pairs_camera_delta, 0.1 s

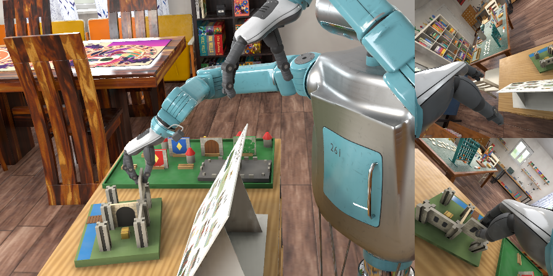R -172 104 1309, 1 93 36, -100 0 2, 2, tips 16 38 125, 22 54 126, 5 56 125. L 87 -97 861, 8 91 40, 89 -24 38, 96, tips 15 12 123, 21 -106 124, 4 -106 125. Base. Camera 734, -8 -91 -40

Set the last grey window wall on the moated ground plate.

R: position x=+2 y=+25 z=+12 rotation rx=+0.2 ry=+0.2 rz=-0.5 grip=-2 thumb thumb_x=+3 thumb_y=+13 thumb_z=-4 index index_x=-1 index_y=-10 index_z=-4 middle middle_x=+0 middle_y=-4 middle_z=-2 | L: position x=+0 y=+0 z=+0 | base forward=+0 left=+0 turn_left=+0.0
